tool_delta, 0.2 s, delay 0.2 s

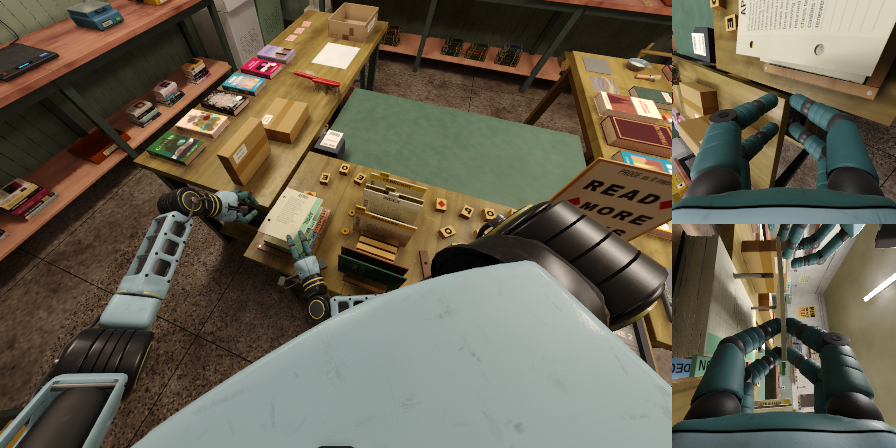R -123 613 304, -40 -5 91, 3 -100 -4, 0, tips 18 -7 130, 19 6 131, -19 7 130, -19 -7 130. L -274 590 402, 33 80 51, -14 57 -81, 11, tips 19 13 131, 19 -14 131, -19 -14 131, -19 14 131. Base. Head -30 60. Camera 739, 0 87 50, 100 0 0

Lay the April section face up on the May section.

R499495499505500499500t500527482i500461465m500462467r500539467 L500500500500500500501t500500500i500500500m500500500r500500500 B500500500
